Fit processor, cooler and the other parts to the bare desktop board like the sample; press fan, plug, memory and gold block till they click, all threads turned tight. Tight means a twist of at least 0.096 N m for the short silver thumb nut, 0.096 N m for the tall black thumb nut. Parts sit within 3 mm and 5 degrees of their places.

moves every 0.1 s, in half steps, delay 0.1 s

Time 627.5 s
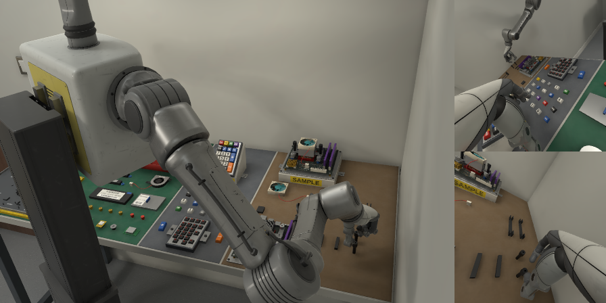C531 R572704473501600501577499564012t516530622i518571624m507547580r489543571e510637380 L444684569500600500424500565104t509510633i525388635m507387635r489387631e346610614

R499500498
hold
hold
R497500500
hold
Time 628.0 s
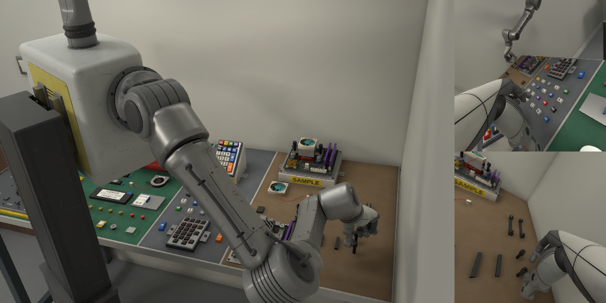C531 R572705473501600501577498564012t516530622i518571624m507547580r489543571e509638380 L444684570500600500424500565104t509510633i525388635m507387635r489387631e346609614

hold
R499504498502500499500
R499512498
R497516500
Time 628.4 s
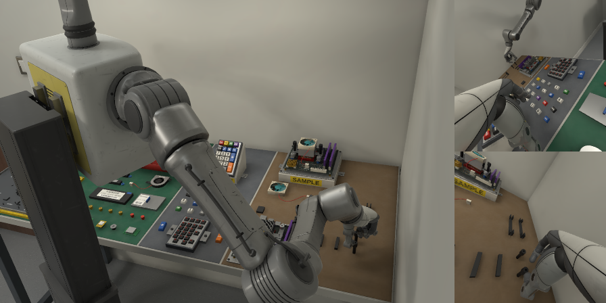C531 R572705473502600501577498564012t516530622i518571624m507547580r489543571e509638380 L444684569500600500424500565104t509510633i525388635m507387635r489387631e346609614

R497516500
R497514500
R499510498t500502500i500498500
Rt501505500i500495500
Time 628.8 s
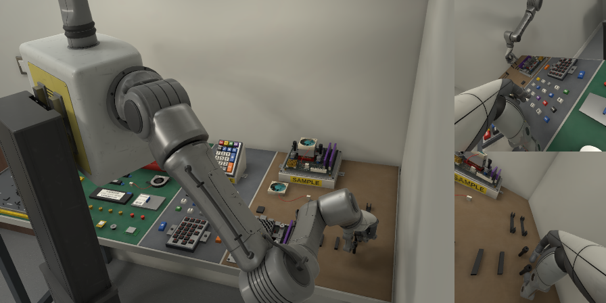C531 R572709473502600501577498564012t516530622i518571624m507547580r489543571e508640381 L444684570500600500424500565104t509510633i525388635m507387635r489387631e346610614

Rt501505500
R497498500t501505500i501495500
Rt501505500i501495500
Rt501505500i501495500
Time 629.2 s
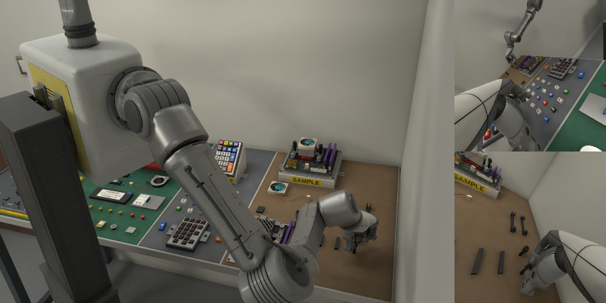C531 R572709473502600501577498564003t517536622i519565624m507547580r489543571e508641381 L444684569500600500424500565104t509510633i525388635m507387635r489387631e346610614

Rt500501500i500499500
Rt500503498i500497498m500500499
Rt501506497i501494496m500500497r500500497
Rt500508497i501492496m500500496
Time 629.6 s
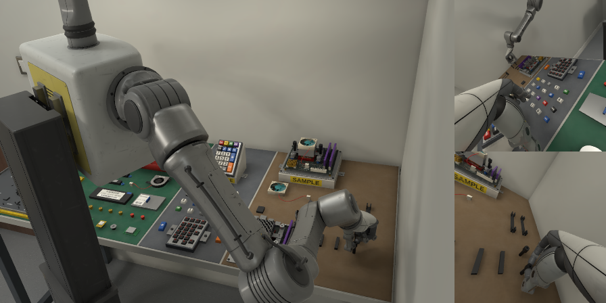C531 R572709473502600501577498564001t518538622i519564624m507547579r489543571e507641381 L444684569500600500424500565104t509510633i525388635m507387635r489387631e346610614

R499496498t500507498i501493497r500500497
R497486500t500507498m500500497r500500497
R497474500500498500500t500507498m500500497r500500497
R491462501500496500500t500507498m500500497r500500497
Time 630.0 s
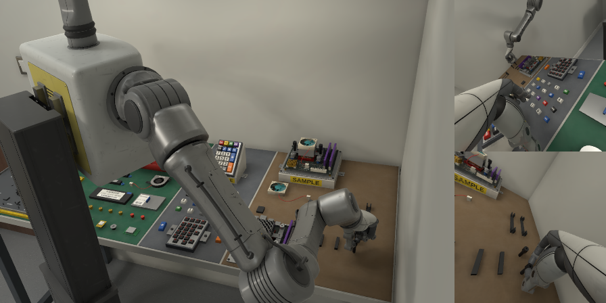C531 R571708473502600502577498564000t518539622i519563623m507547575r489544566e508640381 L444684569500600500424500565104t509510633i525388635m507387635r489387631e346610614

R484450502500492500500t500507498m500500497r500501497
R470426507500486500500
R458408511500476500500t500507498m500500497r500501497
R439412518501460502500
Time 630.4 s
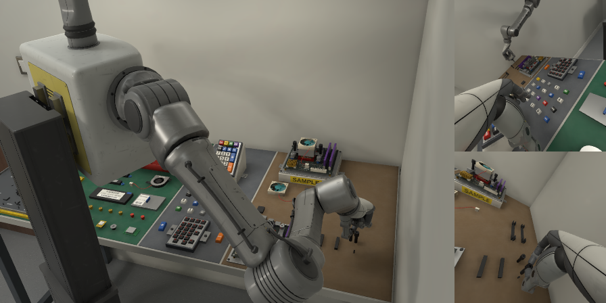C531 R566693474502600502570497571000t518539622i519563623m507547571r489545563e512630375 L444684569500600500424500565104t509510633i525388635m507387635r489387631e346609614

R422432522501440502500
R424462521500414503500t500507498m500501498r500501499
R437486519500396503500
R452496513501398502500
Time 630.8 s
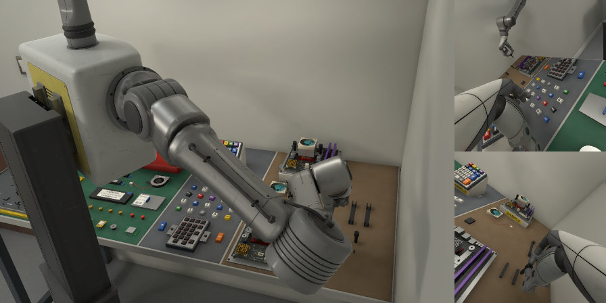C531 R553685478501600501532498595000t518539622i519563623m507547568r489545561e519614372 L444684569501600500424500565104t509510633i525388635m507387635r489387631e346610614

R461496508501408502500
R461496508500410503500t500507497m500501500r500501500
R455494510500404503500t500507497
R449494515502396503500t500507498
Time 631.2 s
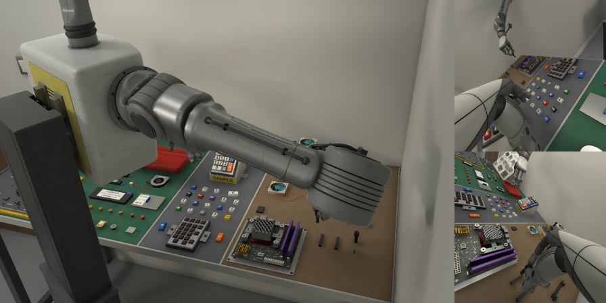C531 R545685480500600501467499594001t518539622i519563623m507548568r489546560e535592382 L444684570500600500424500565104t509510633i525388635m507387635r489387631e346610614

R446494517501390504500t500507498
R444496518500386503500t500507498
R444498518498384501500t500507498
R446498517498384501500t500507498
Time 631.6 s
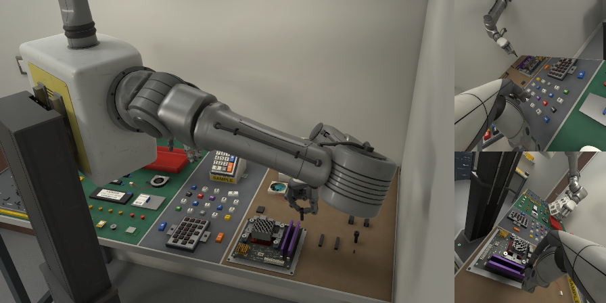C531 R534684483499600501411498545001t518539622i519563623m507549568r489547561e542599394 L444684569500600500424500565104t509510633i525388635m507387635r489387631e346610614

R446498517498384501500t500507498
R446498517498384501500t500507497
R446498517497384500500t500507497
R446498517497384500500t500507498e518528616
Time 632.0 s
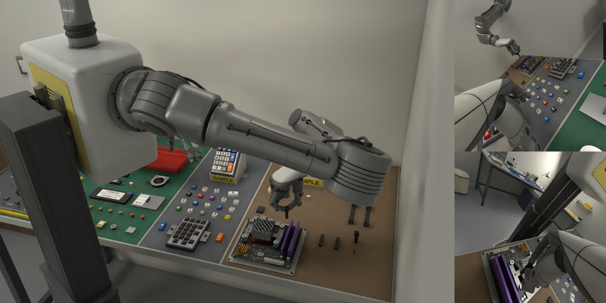C531 R524684486498600500406498466001t518539622i519563623m507549568r489547561e548608414 L444684570500600500424500565104t509510633i525388635m507387635r489387631e346610614

R446498517499384498500t500507498e515514620
R446498517500384500500t500507498e521476631
R445498516500386500500t500507498e519450645
R446500514499386498500t500507498e511432655
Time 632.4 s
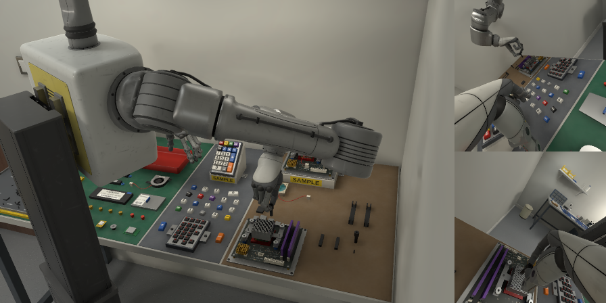C531 R513684490499600499460498408001t518539622i519563623m507549568r489547561e551610437 L444684570500600500424500565104t509510633i525388635m507387635r489387631e346610614

R446502514499386498500t499507498e495436660
R448510513500388500500t499507497e479448654
R450528509498392501500t499507497e462476641
R455546506498406501500t499507497
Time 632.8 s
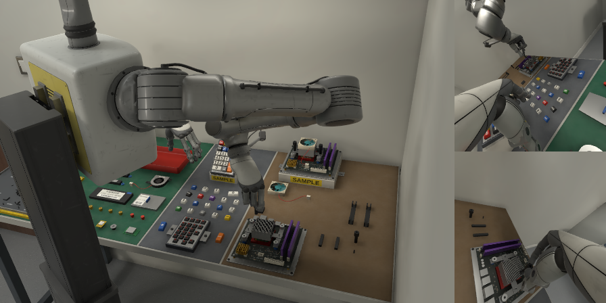C531 R502686493501600498538498408001t518539622i519563623m507549568r489547561e551598468 L444684570500600500424500565104t509510633i525388635m507387635r489387631e346610614

R471554504500440500500t499507498
R486552498502472499500t499506498
R496536495t499507498
R500518497t499507498
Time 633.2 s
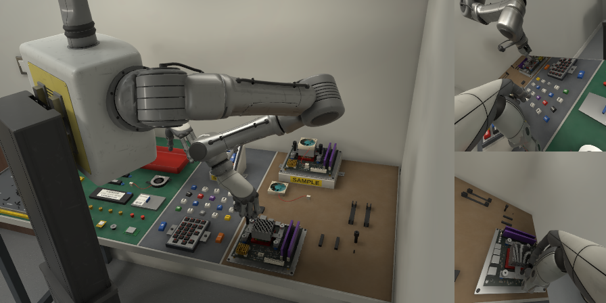C531 R497697494502600498570497429001t518539622i519563623m507549568r489547561e543604483 L444684570500600500424500565104t509510633i525388635m507387635r489387631e346610614

R500506497t499507498
R499502498t499507498
Rt499507498
R500500497t499507497
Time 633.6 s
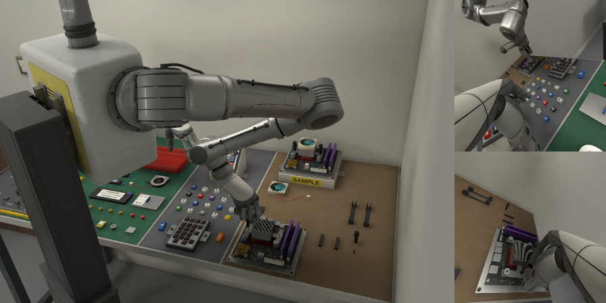C531 R497698494502600498570498429001t518539622i519563623m507549568r489547561e543605483 L444684570501600500424501565104t509510633i525388635m507387635r489387631e346610614

Rt499507497
Rt499507497
Rt499507498
Rt499506498
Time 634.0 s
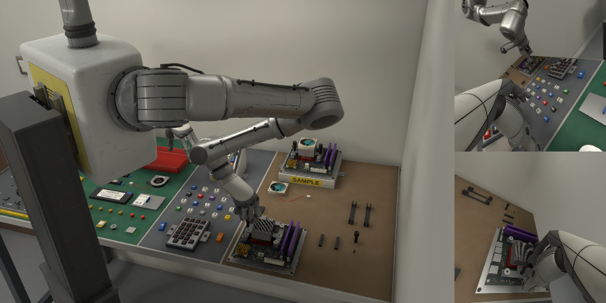C531 R497698494502600499570498429001t518539622i519563623m507549568r489547561e543605483 L444684570501600500424501565104t509510633i525388635m507387635r489387631e346610614

Rt499506498
Rt499507498
Rt499507498
Rt499507498
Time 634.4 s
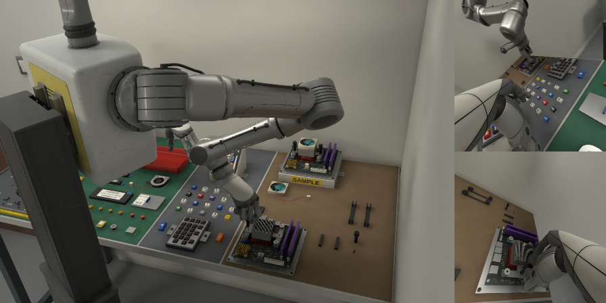C531 R497698494502600498570498429001t518539622i519563623m507549568r489547561e543605483 L444684570501600500424501565104t509510633i525388635m507387635r489387631e346610614

R499500496t499507498
Rt499507498
Rt499507497
R500498497t499507497
R499500496499500498500t499507497
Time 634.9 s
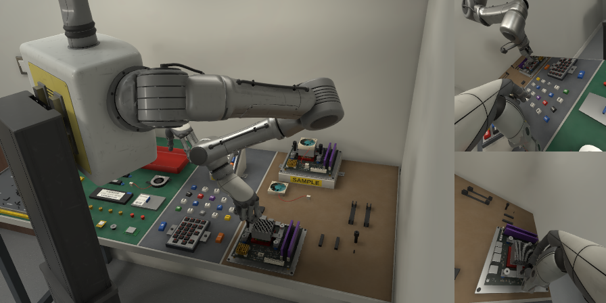C531 R497699494502600499570498429001t518539622i519563623m507549568r489547561e543605483 L444684570501600500424501565104t509510633i525388635m507387635r489387631e346610614

R499502496499500496500t499507498
R499508496t499506498
R499510496t499506498
R498510497t499507498
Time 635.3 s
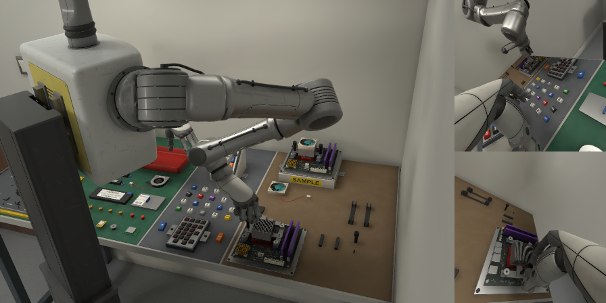C531 R497699494504600498570496429001t518539622i519563623m507549568r489547561e542606484 L444684570501600500424501565104t509510633i525388635m507387635r489387631e346610614

R499506498t499507498
Rt499507498
Rt499507498
Rt499507498
Rt499507498
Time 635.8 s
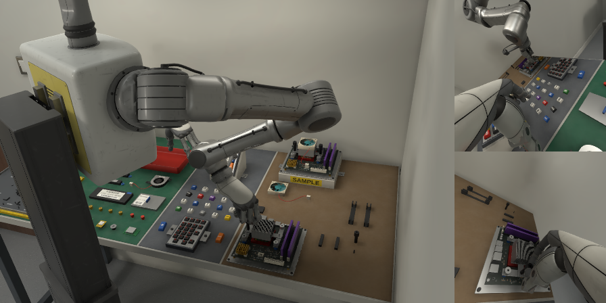C531 R497701494504600498570496429001t518539622i519563623m507549568r489547561e542607484 L444684570501600500424501565104t509510633i525388635m507387635r489387631e346610614

Rt499507497
R500500497500534500500t499511496i502489495
R499498498500582500500t499512496
R499498498500614500500t499512496i502488495
R500498500500624500500t499512496
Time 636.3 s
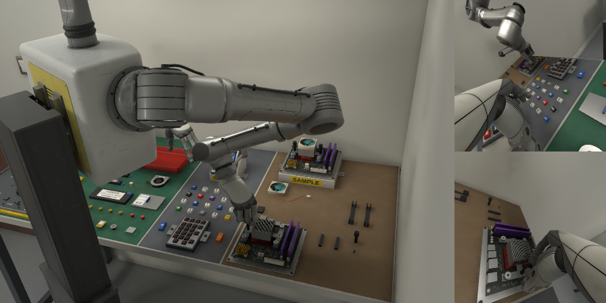C531 R497701494503600497540496409001t518539622i519562623m507549568r489547561e544608480 L443684570501600500424501565104t509510633i525388635m507387635r489387631e346610614

R500498500501624502500t499512495
R500500500503624500500t499512495
R500500500503622500500t499512495i502489494
R502498499501624502500t499512495
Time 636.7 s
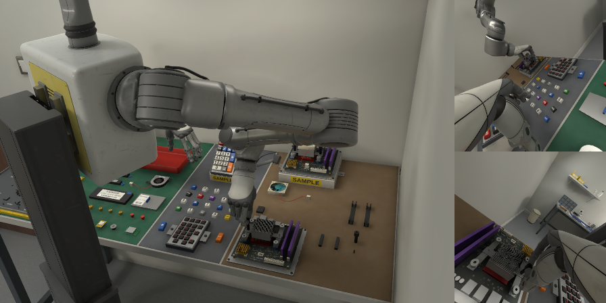C531 R497701495500600496456497410001t518539622i519562623m507549568r489547561e549609464 L444684570501600500424501565104t509510633i525388635m507387635r489387631e346610614

R502498499501624502500t499513495
R503498498503624500500t499513496e506494372
R503498498503624500500t499513496
R502498496503624500500t499513496
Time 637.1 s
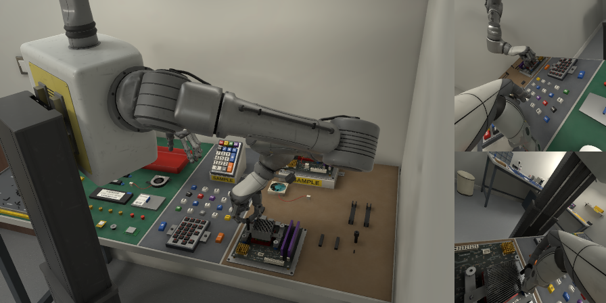C531 R498701495497600498401497487001t518539622i519562623m507549568r489547561e552608433 L444684570501600500424501565104t509510633i525388635m507387635r489387631e346610614

R504500495502624499500t499512495
R502500496503622498500t499512495
R501498494504618499500t499512495
R498498494504612499500t499511496e401584357
